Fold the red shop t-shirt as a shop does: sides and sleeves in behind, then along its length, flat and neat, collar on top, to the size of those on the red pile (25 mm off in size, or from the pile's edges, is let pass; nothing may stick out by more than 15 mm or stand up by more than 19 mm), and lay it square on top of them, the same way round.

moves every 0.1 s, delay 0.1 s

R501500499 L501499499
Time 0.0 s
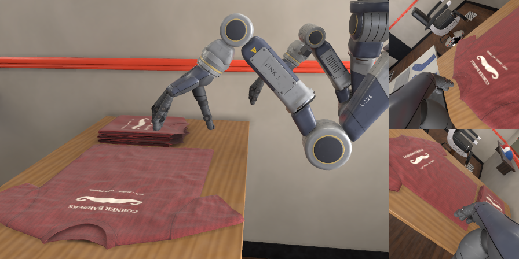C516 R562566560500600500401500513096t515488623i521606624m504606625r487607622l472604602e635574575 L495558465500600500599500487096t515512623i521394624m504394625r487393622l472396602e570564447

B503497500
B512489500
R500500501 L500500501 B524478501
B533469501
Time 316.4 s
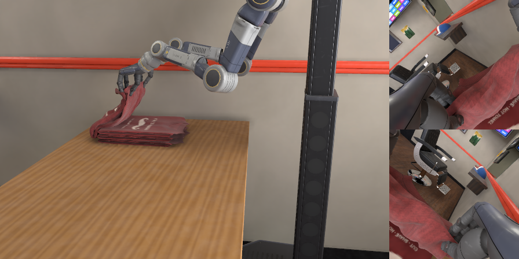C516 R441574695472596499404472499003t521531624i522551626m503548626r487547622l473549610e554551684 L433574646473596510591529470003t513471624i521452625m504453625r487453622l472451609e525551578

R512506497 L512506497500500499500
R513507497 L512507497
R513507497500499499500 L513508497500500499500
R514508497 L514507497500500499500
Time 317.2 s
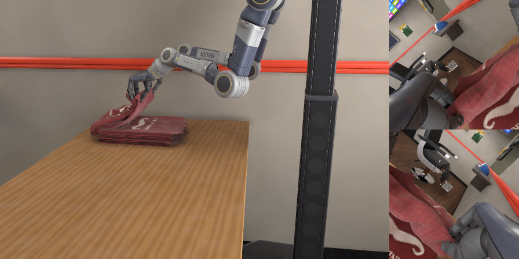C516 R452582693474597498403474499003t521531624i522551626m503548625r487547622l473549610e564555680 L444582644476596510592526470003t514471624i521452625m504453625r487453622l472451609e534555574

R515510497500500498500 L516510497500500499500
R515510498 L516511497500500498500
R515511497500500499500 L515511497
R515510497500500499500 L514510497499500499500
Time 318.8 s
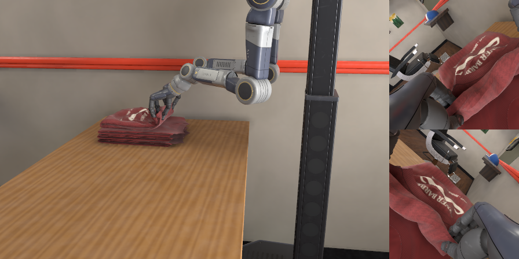C516 R472598689482598497402482499003t521531624i522551626m504548625r487547622l473549610e581558672 L465598640484598508593518469003t514471624i521452625m504453625r487453622l472451609e550558569

hold
R501499499
hold
hold
hold
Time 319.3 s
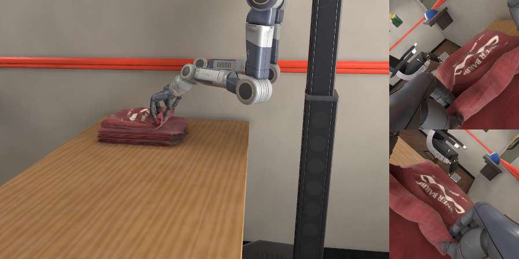C516 R472599689483599497401483499003t521531624i522551626m504547625r487547622l473549610e581558672 L465598640484598508593518469003t514471624i521452625m504453625r487453622l472451609e550558569

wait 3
R502501500500500499500 L502501500500499499500
R503503499499500498500 L503503500500499498500
R503504499499500497500 L503505500500500497500
R504505499500500496500 L504506499500500496500
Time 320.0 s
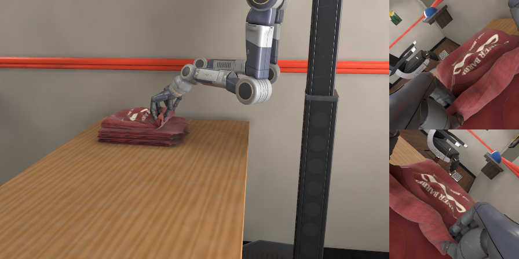C516 R473600689486599496401486500003t521531624i522551626m504547625r487547622l473549610e581558672 L466600640486599508594515469003t514471624i521452625m504453625r487453622l472451609e550558569

R504506499500500496500 L504506499500500496500
R504505499499500497500 L504506499499500496500
R504504499499500497500 L503505499499500497500
R503504500500500497500 L503504499500500498500
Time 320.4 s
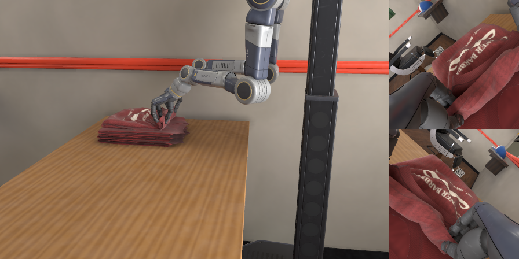C516 R474602689491599495400491500003t521531624i522551626m504547625r487547622l473549610e580558673 L467603640492599507595510469003t514471624i521452625m504454625r487453622l472451609e549558569

hold
R502501499t499537483
R502500499
hold
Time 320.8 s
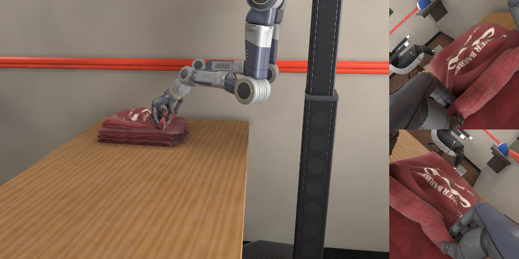C516 R475603689492600496400492500003t521531624i522551626m504547625r487547622l473549610e580558673 L467603640493599507595509469003t514471624i521452625m504454625r487453622l472451609e549558569

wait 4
Rt497530488i498484492m501495496r500504500l499504500 Lt504470489i498513494m501504497r500496500l499497500
Rt495513496i499500498m500508499r500511501l498512501 Lt503486497i500497500m500491500r500488500l499492500
Rt494500500i500511500m500516500r500513500l499516500 Lt501499500i500485501m500487500r500485500l500484500
Rt494496500i501511499m501513500r500516501 Lt501503501i499484501m500484500r501489499l500484500
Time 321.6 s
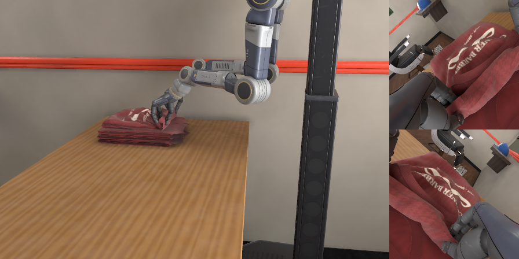C516 R475603689492600496400492500009t519532624i521557626m503556625r487557622l471560610e580558673 L467603640493599507595509469007t515468624i522446626m504445625r487442622l471443610e549558569

Rt495495500i501512499m501513500r500510499l501505499 Li498483500m501486500r501489499l501490500
Rt497496500i500510499m501510500l501505499 Li499492499m501491500r500494500l501495500
Rt499499500i500504500 Lt500501500i499499499m500498500
Ri500499501m500500501l500503500 Lr499500500
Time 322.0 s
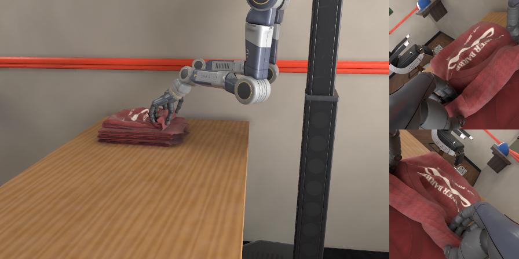C516 R475603689492600496400492500027t514527624i521569625m505569625r487566621l473568609e580558673 L467603640493599507595509469025t515472625i521432625m504432625r488433622l473432610e549558569

Rt502507499i500499500m499499500r500498500l500499500 Lr500501500
Rt502517496i500495498m499496499 Lm500501500
Rt503525492i499490497m500494498l500498500
Rt502519494i499492498m500495499
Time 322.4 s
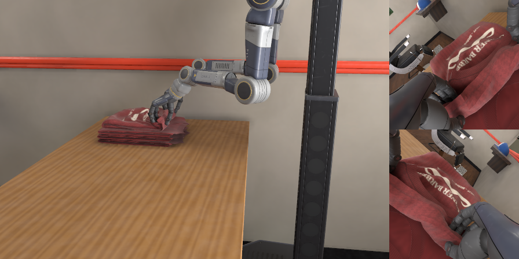C516 R475603689492600496400492500010t515540621i521564624m504566624r487565621l473567609e579558673 L467603640493599507595509469023t515472625i521434625m504434625r488434622l473432610e549558569

Rt501509497i500495499r500499500l500499500
Rt501504499i500496499m500498500r500498500l500498500
Rt500501500i500498500m500499500
Rt500499501i500499500r500498500l500498500
Rt500498501i500499500
Rt500498501i500499500r500498500l500499500
Rt500498500i500500501
Rt500498500l500499500
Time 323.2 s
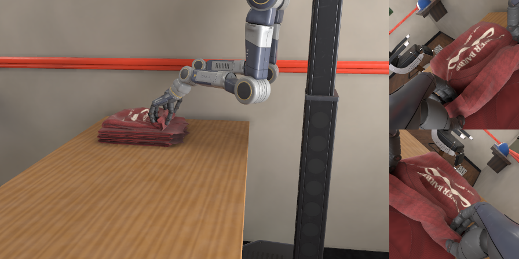C516 R475603689492600496400492500014t515536623i521565625m504565625r487561621l473564609e579558673 L467603640493599507595509469023t515472625i521434625m504434625r488434622l473432610e549558569

hold
R500500500t500499501m500500501 L500500500
Ri500501500
hold
Ri500500499r500499500l500499500
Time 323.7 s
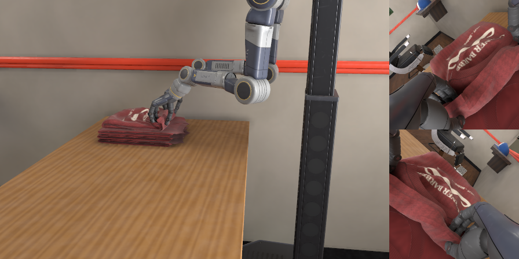C516 R475603689492600496400492500016t515534624i521566625m504565625r487561621l473562609e579558673 L467603640493599507595509469023t515472625i521434625m504434625r488434622l473432610e548558569

Ri500499500m500499500
Lt500503500i500497500m500497500r500496500l500496500
R501498499t500493501i500506501m500506501r500507502l499507502 L501498500t500512500i500488500m500488500r500489500l500488500
R501497499t500478501i500519501m500520501r500521502l497521502 L501497500500500499500t500519500i500481500m500481500r500486500l500481500
R501496499499500499500t500467500i500528500m500526500r501527501l499527499 L501496500t500525500i500476500m500475500r500480501l500480498
R501495499t500471499i500523499r500527499l500522497 L500495499t500520500i500481500m500481500r500483501l500486497
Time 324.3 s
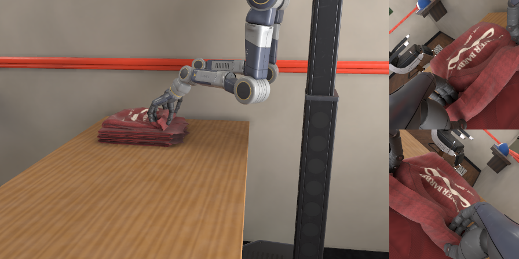C516 R475602689493600495400493500053t515515626i521583627m504582627r487579624l470582611e579558673 L467603640494600507595508469060t515491625i521415626m504415625r488418622l472412610e548558569

R500494500m500514499r500517498l502513496 L500494499500500499500r500485499l500491497
R500494500500500499500r500509498l501508497 L501494499r500492499
R500494500 L501494499499500499500
R500494499500500499500i500501500r500501500 L500494500
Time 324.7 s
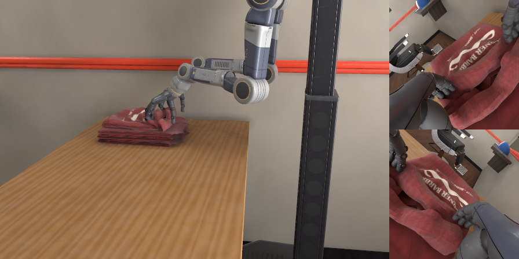C516 R475600689494600495400494500083t515498624i521595625m504595626r487596621l472596606e578558674 L467600640495600506595507469083t515503625i521404625m504404625r488404622l472404607e547558570

R500495499 L500494500500500499500
R501496499500500499500 L500495500500500499500
R501496500 L500496499500500499500
R500496500500500499500 L500497499500500499500
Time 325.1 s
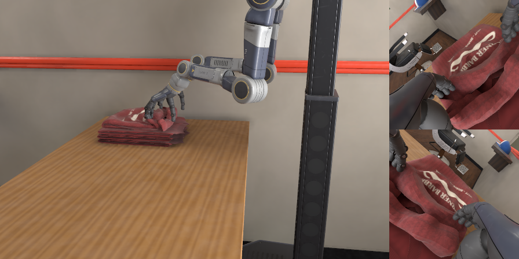C516 R475599689495600495400495500084t515497624i521596625m504596626r487596622l472597606e577558674 L467598640496600506595505469084t515503625i521404625m504404625r488404622l472404607e546558570

R500497500500500498500 L500498499500500498500
R500498499 L500498500
R498499499500500499500 L499499500499500499500
R498499500499500498500 L498499500499500499500
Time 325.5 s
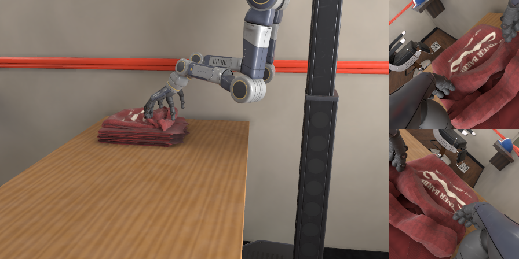C516 R474598689497600495400497500084t515497624i521596625m504596626r487596622l472597606e576558675 L467598640499600506595503469084t515503625i521404625m504404625r488404622l472404607e545558571

R498499500 L497499500500500498500
R498499500500500499500 L497499500
R497499500 L498499499500500499500
R498499499500500499500 L499499499
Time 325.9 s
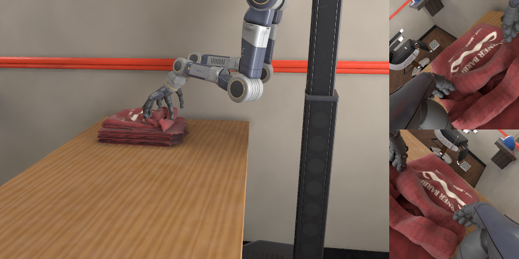C516 R473598689500600494400500500084t515497624i521596625m504596626r487596622l472597606e573557676 L465598640501600505595501469084t515503625i521404625m504404625r488404622l472404607e543557572

hold
hold
hold
hold
R500493500 L500493500
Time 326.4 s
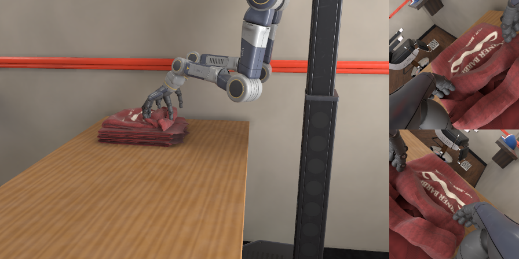C516 R472597689501600494400501500084t515497624i521596625m504596626r487596622l472597606e573557676 L465597640501600505595500469084t515503625i521404625m504404625r488404622l472404607e542557572

R499486500 L498486500
R496485501 L496485500
R493488501 L494488500
R490493501 L489493501
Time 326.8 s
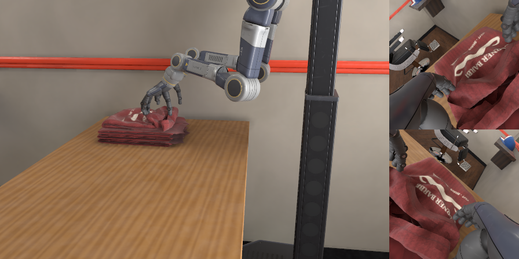C516 R470592690500600494400500500084t515497624i521596625m504596626r487596622l472597606e570557677 L463592641501600505595501469084t515503625i521404625m504404625r488404622l472404607e540557573

R486497502501500500500 L485497502e483496503
R482499503 L482499503
R480499503 L480500502
R482499502 L482500503
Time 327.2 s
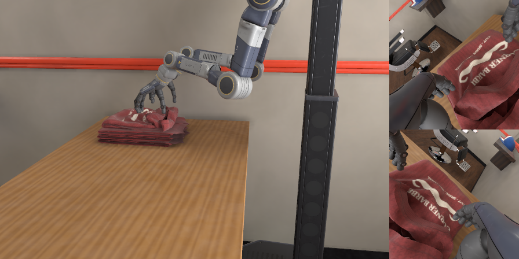C516 R463592691501600495400501500084t515497624i521596625m504596626r487596622l472597606e563555680 L455592642502600505595500469084t515503625i521404625m504404625r488404622l472404607e533555575

R485499502 L485499502
R492499501 L492499501
L499499499500500500500
hold
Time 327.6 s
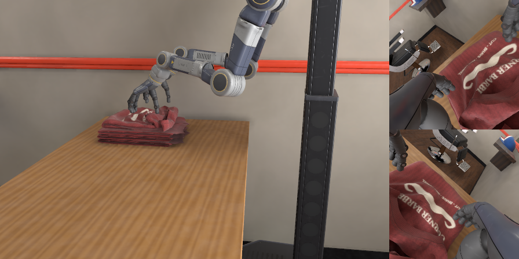C516 R458592692501600495400501500084t515497624i521596625m504596626r487596622l472597606e559554682 L451592643502600505595500469084t515503625i521404625m504404625r488404622l472404607e529553576

L501499499
hold
R499499499499499500500 L500500501500501500500
R497500498499498500500 L499500504501502500500
